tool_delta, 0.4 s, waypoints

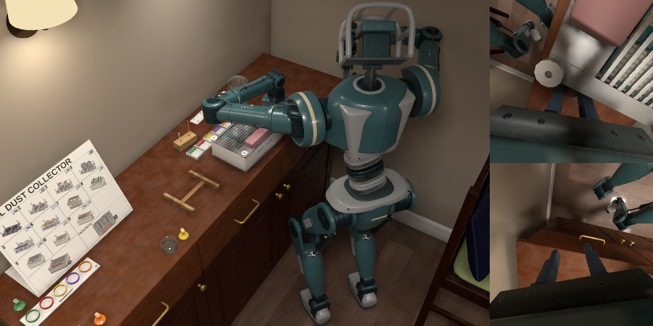R 374 1218 1756, 0 100 0, -15 0 -99, 44. L 90 1324 1602, 6 100 -2, -92 7 38, 25. Base. Camera 1359, -2 70 72, 100 4 0

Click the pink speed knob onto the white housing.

R499499499 L500500497500500499476 B500500500
